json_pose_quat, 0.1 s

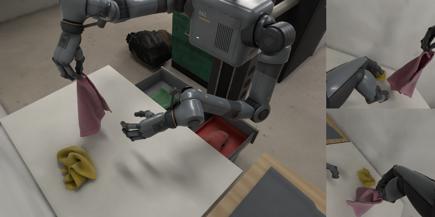R 662 -134 461, -14 -4 -99, 96 24 -15, 0, tips 15 49 119, 24 53 123, 6 59 126, -13 50 121. L 589 23 301, 15 -90 -42, -99 -16 0, 48, tips 17 -15 123, 26 -79 125, 6 -79 124, -15 -79 121. Base. Camera 872 490 953, -46 -49 -74, -73 69 0
{"right": {"position": [0.662, -0.134, 0.461], "rotation": [0.045, -0.613, -0.787, 0.060], "gripper": 0.000, "thumb": [0.015, 0.049, 0.119], "index": [0.024, 0.053, 0.123], "middle": [0.006, 0.059, 0.126], "ring": [-0.013, 0.050, 0.121]}, "left": {"position": [0.589, 0.023, 0.301], "rotation": [0.349, 0.642, -0.544, 0.413], "gripper": 0.048, "thumb": [0.017, -0.015, 0.123], "index": [0.026, -0.079, 0.125], "middle": [0.006, -0.079, 0.124], "ring": [-0.015, -0.079, 0.121]}, "base": [0.000, 0.000, 0.000]}

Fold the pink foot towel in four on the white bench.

{"right": {"thumb": [0.021, 0.068, 0.109], "index": [0.023, 0.039, 0.116], "middle": [0.006, 0.047, 0.120]}, "left": {"position": [0.590, -0.013, 0.303], "rotation": [0.367, 0.630, -0.528, 0.436], "gripper": 0.042, "thumb": [0.018, -0.021, 0.123], "index": [0.026, -0.075, 0.125], "middle": [0.006, -0.078, 0.124], "ring": [-0.016, -0.078, 0.121]}, "base": [0.000, 0.000, 0.001]}
